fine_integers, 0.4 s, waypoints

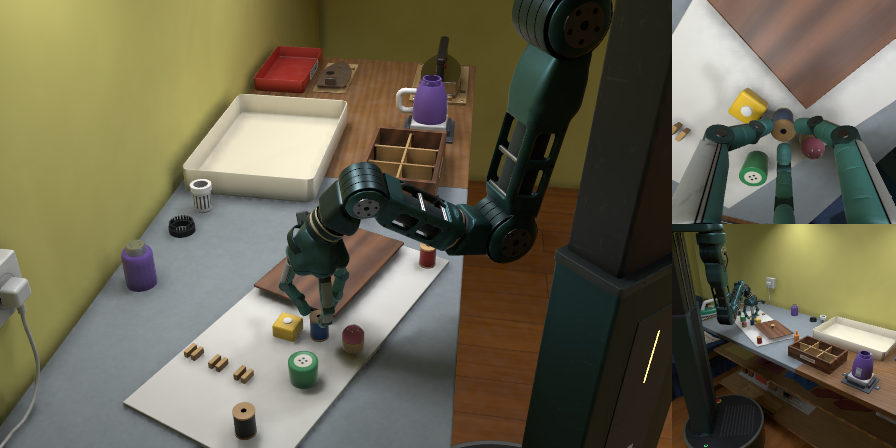R 210 323 863, 0 -1 -100, -74 -67 0, 29, tips 0 -23 152, 20 11 152, -20 11 152. Base. Camera -584 822 1616, 70 -47 -53, -56 -83 -1
21008,32289,86285,28648,-12773,28,2888,0,-2271,15205,1950,1126,15233,-1990,1149,15240,0,0,0

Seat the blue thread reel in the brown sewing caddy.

21011,32298,86297,28650,-12775,26,1785,0,-1682,15206,1404,842,15239,-1444,864,15246,2,0,1
